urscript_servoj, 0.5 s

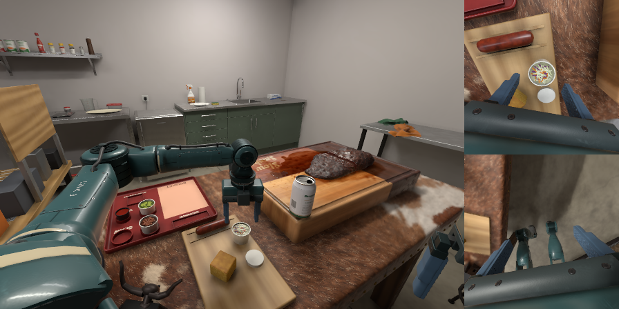R joints 104 35 -82 109 -73 101 -102, 389 -107 230, 0 0 -100, 0 -100 0, 110. L joints 93 58 -93 98 91 -89 80, 474 303 100, 0 0 -100, 65 -76 0, 77. Torso joints 353. Base. Camera 103 56 493, 73 56 -39, 61 -80 0
servoj([1.8215, 0.6032, -1.4237, 1.9110, -1.2743, 1.7688, -1.7889]) # right
rq_move(0) # right
servoj([1.6157, 1.0112, -1.6166, 1.7109, 1.5942, -1.5608, 1.4045]) # left
rq_move(77) # left
set_torso([0.353])
set_base([0.000, 0.000, 0.0000])

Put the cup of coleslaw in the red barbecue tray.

servoj([1.5236, 1.0032, -1.6401, 1.6946, 1.5331, -1.4682, 1.4000]) # left
rq_move(95) # left
set_base([0.000, 0.000, -0.0001])
